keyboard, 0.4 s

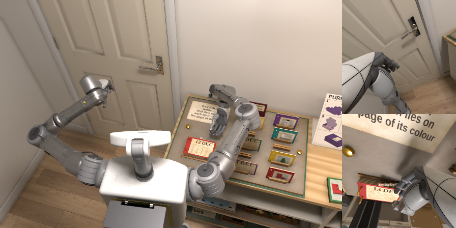R 136 1427 1014, -54 9 -84, 27 96 -7, 18, tips 16 33 134, 25 67 135, 7 68 136, -11 68 131. L -413 1233 1129, 0 100 0, -15 0 -99, 104, tips 9 10 133, 25 -112 135, 7 -113 135, -11 -113 131. Base. Camera 1523, -5 78 63, 100 6 0

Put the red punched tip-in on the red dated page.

R> d7 r76 s19 i15 q2 l2 x1 L> s1
